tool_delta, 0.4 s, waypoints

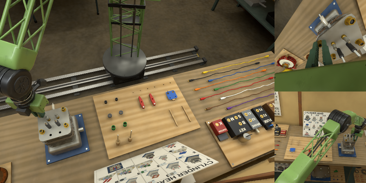R -327 671 287, 0 100 0, 99 0 -12, 12. Base. Camera 864, 8 85 53, 100 -9 0

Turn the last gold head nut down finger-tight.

R500500500500500500515 B500500500
